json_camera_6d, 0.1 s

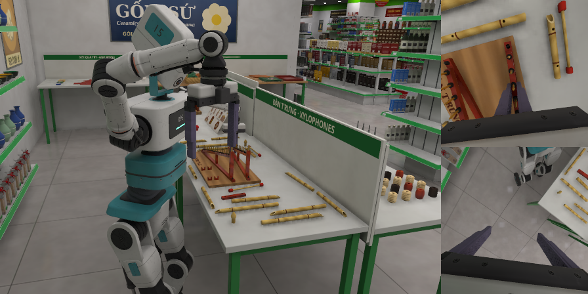R -20 1 925, -2 95 32, 73 -21 65, 128. L 76 23 2128, -2 96 30, 98 -4 18, 14. Base. Camera 739, 2 -95 -31
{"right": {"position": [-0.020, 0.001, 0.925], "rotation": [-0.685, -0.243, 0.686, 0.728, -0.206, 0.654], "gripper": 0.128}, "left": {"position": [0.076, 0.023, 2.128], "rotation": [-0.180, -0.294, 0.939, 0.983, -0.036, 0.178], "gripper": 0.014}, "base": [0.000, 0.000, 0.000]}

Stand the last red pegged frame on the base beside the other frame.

{"right": {"position": [-0.020, 0.000, 0.925], "rotation": [-0.685, -0.243, 0.687, 0.728, -0.205, 0.654], "gripper": 0.128}, "left": {"position": [0.076, 0.038, 2.133], "rotation": [-0.177, -0.294, 0.939, 0.984, -0.035, 0.174], "gripper": 0.000}, "base": [0.000, 0.000, 0.000]}
